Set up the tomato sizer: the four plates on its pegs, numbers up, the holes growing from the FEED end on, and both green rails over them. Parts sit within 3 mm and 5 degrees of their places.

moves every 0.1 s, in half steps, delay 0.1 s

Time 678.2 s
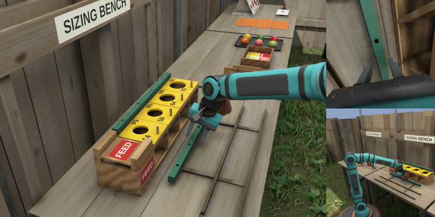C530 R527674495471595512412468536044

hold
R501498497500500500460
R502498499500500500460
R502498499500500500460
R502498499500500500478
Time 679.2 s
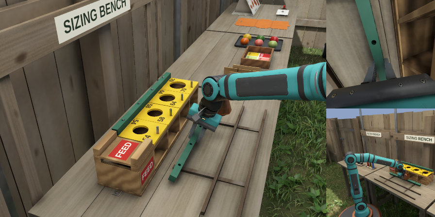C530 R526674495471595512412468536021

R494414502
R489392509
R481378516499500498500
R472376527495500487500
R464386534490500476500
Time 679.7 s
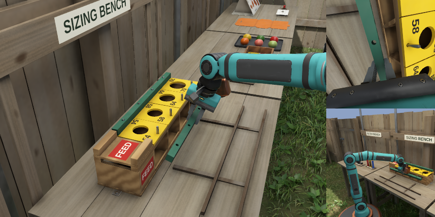C530 R524653497471595512412469536021

R457404542486500467500
R452422546485500463500
R454450545487500469500
R456478540490500476500
R470504527494500485500
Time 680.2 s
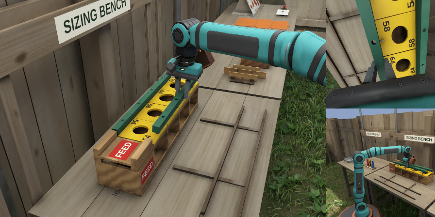C530 R514635506495600502408494538021

R485516515
R495514504498500496500
R500506500
hold
hold
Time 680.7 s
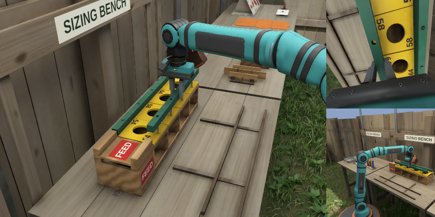C530 R511638509500600500408500538021

hold
R499502498
R498506496
R499512498
R499514498
R500518500
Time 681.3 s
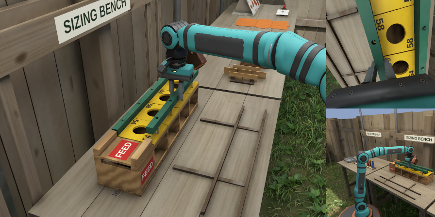C530 R511640509500600500407500538021

R501522497
R501526497
R501528497500500500500
R502524499
R502518499
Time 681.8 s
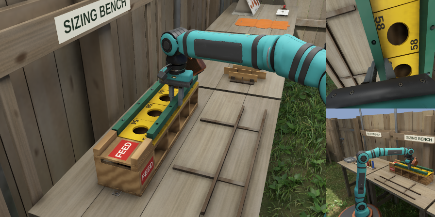C530 R511645509500600500407500538021

R502512499
R502508499
hold
hold
hold
R499500498500500500515
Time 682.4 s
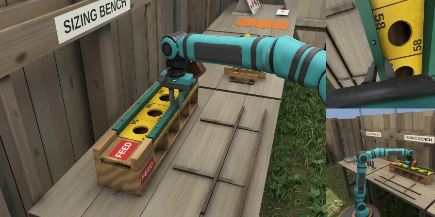C530 R511648509500600500407500538021

hold
hold
hold
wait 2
R502482499
R504464498
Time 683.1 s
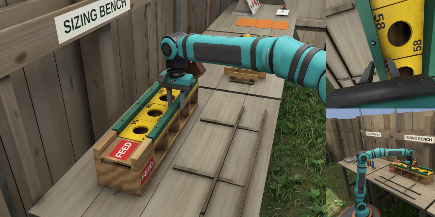C530 R510648509501600500407501538036

R507438497501500502500
R514420492502500506540
R531406485507500517540
R547402478511500526540
R567404473514500533540
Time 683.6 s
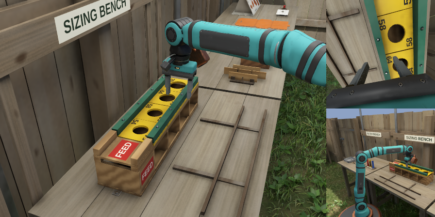C530 R513634508495600502408494538079

R574414470514500533523
R570432471512500530500
R563446474510500524500
R548464480507500517500
R534476484504500509500
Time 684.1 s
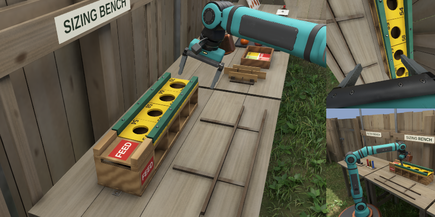C530 R528618502473596511412471536110

R518486491
R507494495501500502500
hold
hold
hold
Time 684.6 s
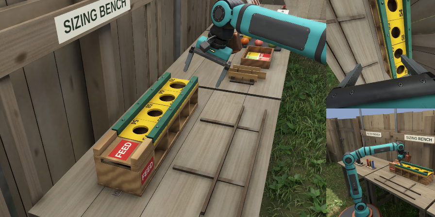C530 R531616501470594512413467536110

hold
hold
hold
hold
hold
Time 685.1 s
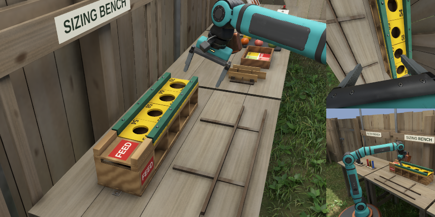C530 R531616501470594512413467536110

hold
hold
hold
hold
hold
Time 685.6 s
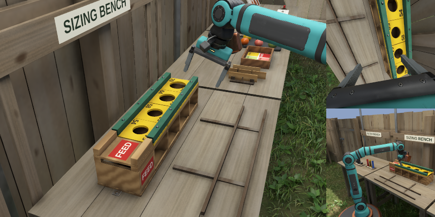C530 R531616501470594512413467536110

done
